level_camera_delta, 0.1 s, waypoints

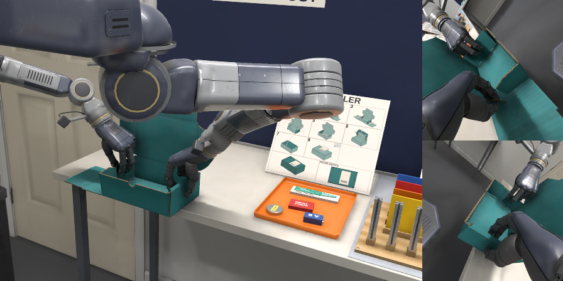R -53 502 1021, -4 100 2, -87 -5 49, 20, tips 15 30 124, 23 64 125, 6 65 124, -10 41 62, -22 40 56. L -231 503 1144, 8 98 16, -87 -1 50, 0, tips 14 -40 123, 23 -53 124, 6 -56 124, -10 -42 56, -22 -42 51. Base. Camera 1344, 2 33 94, 100 -5 0

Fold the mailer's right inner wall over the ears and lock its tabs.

R500500501500501500483t502517495i499492498m500493498r500500499l500500500 L500500501500500500500t502492497i499504499m501504499r501501500l500500500 B500500500
